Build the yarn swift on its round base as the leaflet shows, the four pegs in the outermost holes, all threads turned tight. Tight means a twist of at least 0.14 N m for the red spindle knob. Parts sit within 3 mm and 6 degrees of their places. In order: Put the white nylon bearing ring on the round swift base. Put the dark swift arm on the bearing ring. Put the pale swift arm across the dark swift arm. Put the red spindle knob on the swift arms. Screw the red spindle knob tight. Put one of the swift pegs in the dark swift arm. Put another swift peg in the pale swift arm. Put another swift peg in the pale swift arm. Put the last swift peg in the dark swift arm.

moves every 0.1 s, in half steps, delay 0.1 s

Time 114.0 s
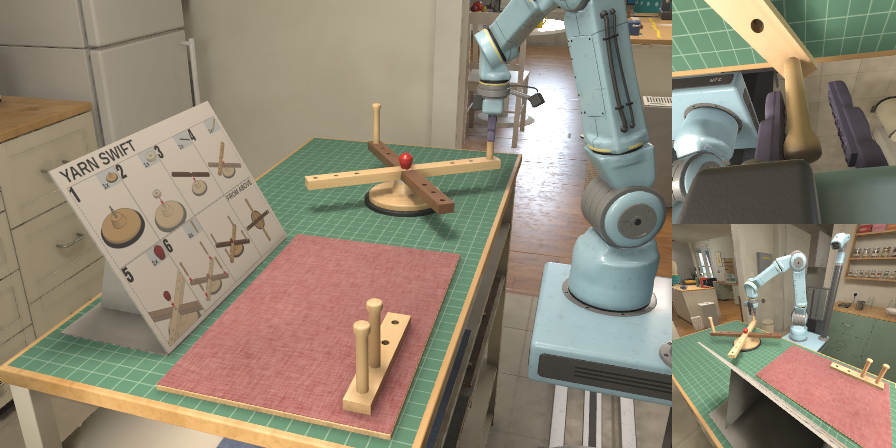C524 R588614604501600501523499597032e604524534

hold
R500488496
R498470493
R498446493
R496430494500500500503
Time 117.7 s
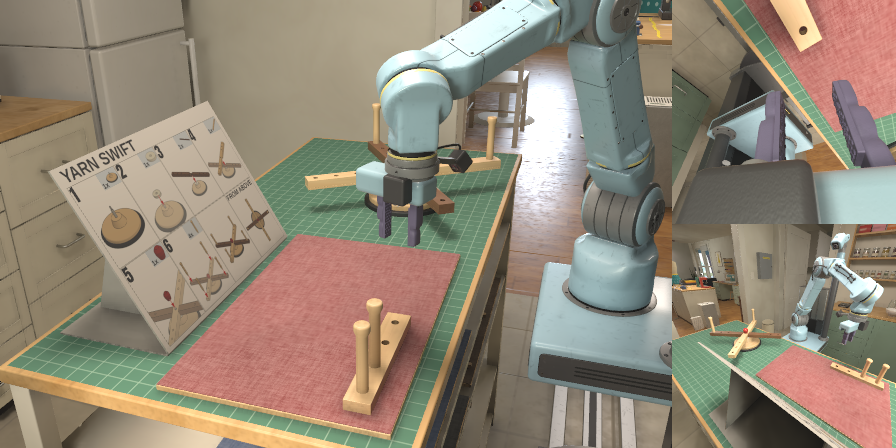C524 R526604451500600501421500561035e593534493

R466526418500482500500
R476520437499488502500
R484514459499492502500
R492506482
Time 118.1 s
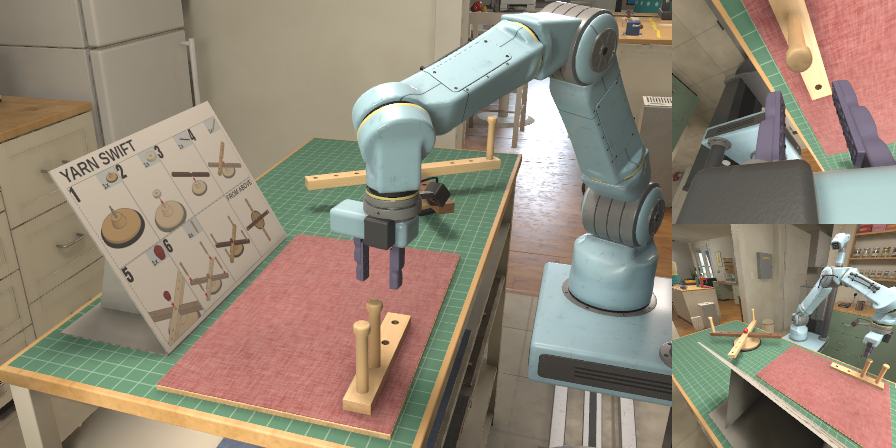C524 R519609434500600501414500551035e583544481

hold
hold
hold
R498502499
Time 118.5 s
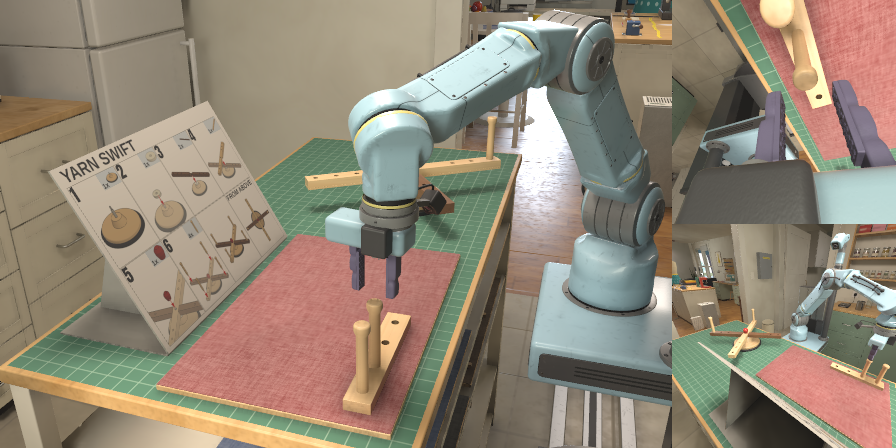C524 R518610431500600500413500549035e582546480

R497516501
R495532502
R495542502e497508490
R497546503
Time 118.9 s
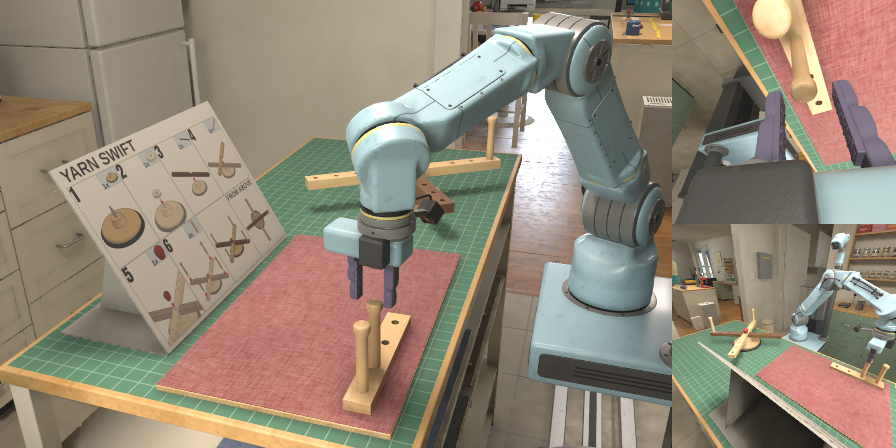C524 R517615432500600500413500549035e581546479

R499546502
R497544503
R495532502
R495518502
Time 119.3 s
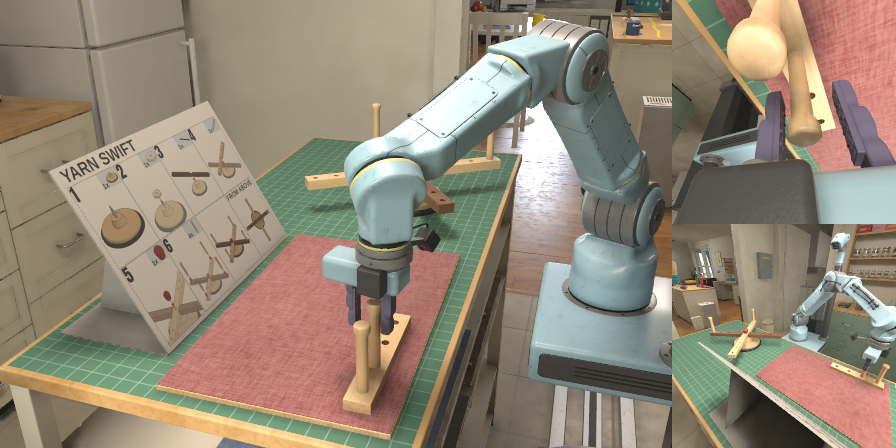C524 R517624432500600500413500549035e580548477

R497508501
hold
hold
R500500500500500500465
